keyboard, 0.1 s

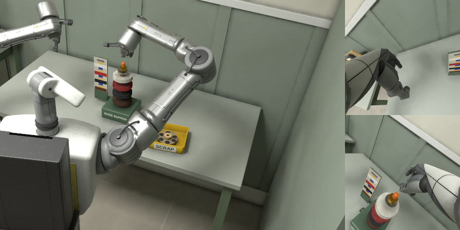R -126 873 1541, -7 96 27, 2 -27 96, 18, tips 22 66 125, 18 124 125, 4 77 130, -12 52 109. L -430 871 1592, 0 100 0, 15 0 -99, 41, tips 13 -11 130, 16 -91 131, 6 -47 80, -11 -43 71. Base. Camera 1929, 6 60 79, 99 -10 0

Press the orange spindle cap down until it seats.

R> z22 thumb 0 2 -2 index 2 0 -1 middle 0 7 -6 ring -1 17 -10 L> x1
